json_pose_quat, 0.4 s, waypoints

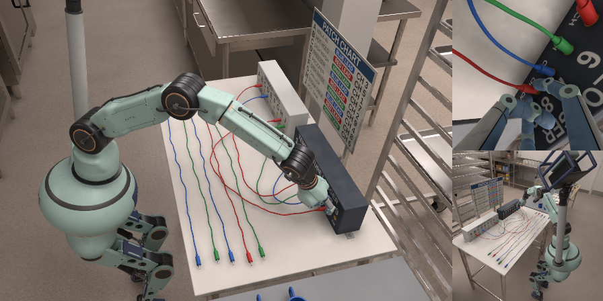R 611 -356 57, 44 0 -90, 90 -1 44, 28, tips 0 28 102, 17 9 146, -17 9 147. Base. Camera 131 -1050 1037, 18 71 -68, 97 -24 0
{"arm": {"position": [0.611, -0.356, 0.057], "rotation": [0.159, 0.691, 0.687, 0.158], "gripper": 0.028, "thumb": [0.000, 0.028, 0.102], "index": [0.017, 0.009, 0.146], "middle": [-0.017, 0.009, 0.147]}, "base": [0.000, 0.000, 0.000]}

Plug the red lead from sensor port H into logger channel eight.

{"arm": {"position": [0.591, -0.355, 0.054], "rotation": [0.157, 0.688, 0.691, 0.153], "index": [0.016, 0.009, 0.146], "middle": [-0.016, 0.010, 0.146]}}
